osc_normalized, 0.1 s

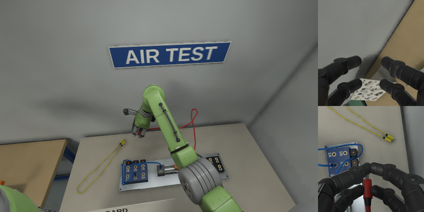R 489 127 280, -1 35 -94, 100 4 0, 0, tips 18 -5 145, 18 5 145, -18 6 145, -18 -17 147. L 297 720 485, 59 49 -65, -50 -42 -76, 26, tips 18 21 146, 18 -21 147, -18 -21 147, -18 21 147. Base. Camera 113 11 871, 68 2 -74, 3 -100 1

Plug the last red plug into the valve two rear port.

[0.000, 0.000, 0.000, 0.000, 0.000, 0.000, 1.00, 0.000, 0.000, 0.000, 0.000, 0.000, 0.000, 0.000, 0.000, 0.000, 0.000, 0.000, 0.000, 0.000, 0.000, 0.000, 0.000, 0.000, 0.000, 0.59, 0.000, 0.000, 0.000, 0.000, 0.000, 0.000, 0.000, 0.000, 0.000, 0.000, 0.000, 0.000, 0.009, 0.080, 0.029]
